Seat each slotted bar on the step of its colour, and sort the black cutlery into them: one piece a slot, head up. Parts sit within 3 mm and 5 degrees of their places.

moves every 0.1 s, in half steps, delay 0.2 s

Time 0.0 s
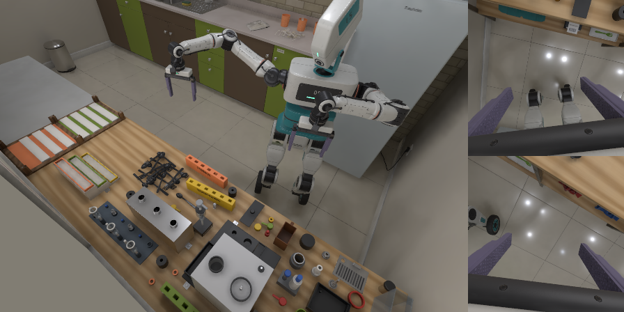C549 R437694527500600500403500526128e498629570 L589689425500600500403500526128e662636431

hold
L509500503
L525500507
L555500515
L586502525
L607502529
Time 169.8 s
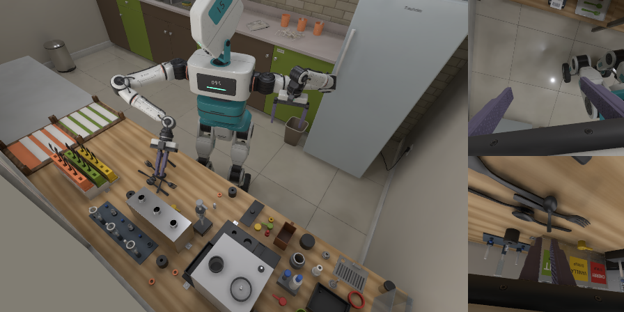C549 R417738423487562422599500483016e365665508 L574691475500600500403500523128e627657517

hold
hold
R500514500498500501500
R502530499
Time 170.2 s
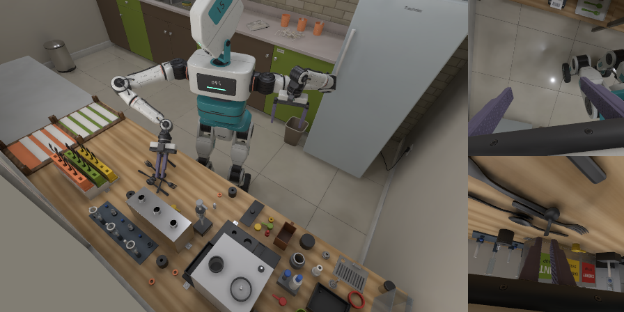C549 R417742423492558419600500490016e364668511 L574691475500600500403500523128e627657517

R502536499498502501500
R502530499
R502518499
hold
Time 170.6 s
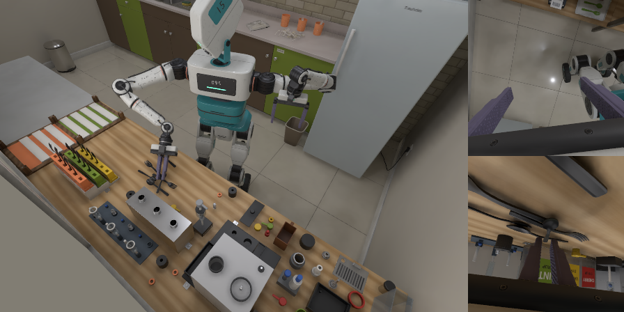C549 R417747423492557418599500490016e365672510 L574691475500600500403500523128e627657517

hold
R500500500500500500484
hold
hold
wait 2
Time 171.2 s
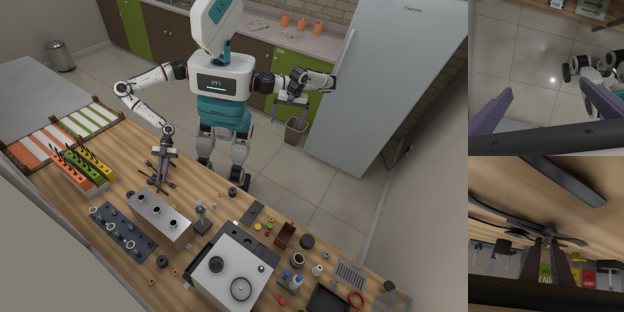C549 R417749423491557418599500490016e366674509 L574691475500600500403500523128e627657517

hold
hold
hold
R500484500
R498466501502502499500
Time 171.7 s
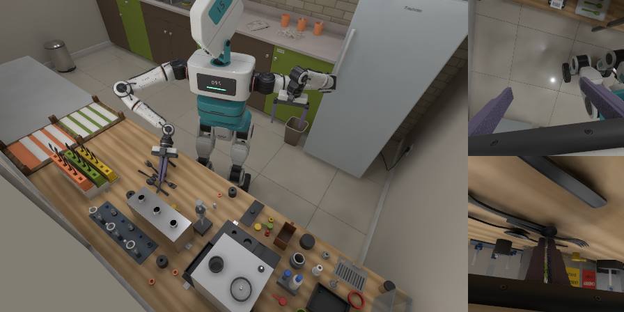C549 R417749423491557418599500490006e366674509 L574691475500600500403500523128e627657517

R490454501506514498500
R482450503512528499500e509460474
R473458506520544496500
R464470511525558493500
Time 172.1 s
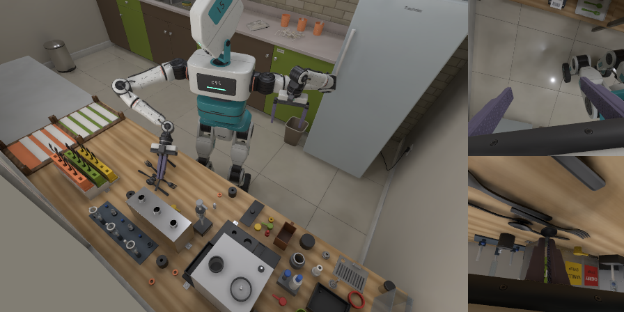C549 R416743423488558420599499485006e365670510 L574691475500600500403500523128e627657517

R458476512526564488500
R458478512525564484500
R460478512522564483500
R462478511521564479500
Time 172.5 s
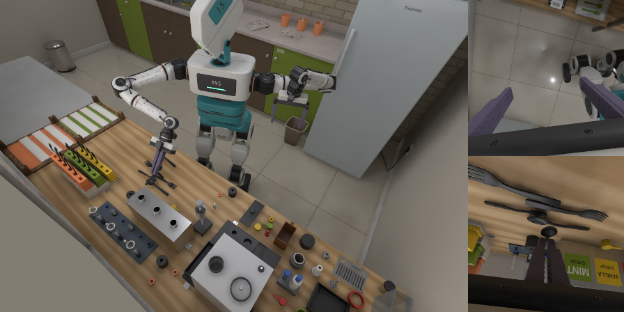C549 R409736425464572440585500448006e371663500 L574691475500600500403500523128e627657517

R462478511518564476500
R460478512514564475500
R460480512510564476500
R460480512507564475500e499490502
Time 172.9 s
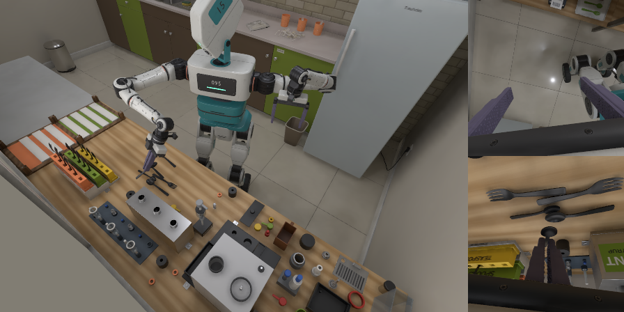C549 R400731427456586474551500414006e375661495 L574691475500600500403500523128e627657517

R460480512505564474500
R459480510500562473500
R460486512496562472500
R458484512492564473500
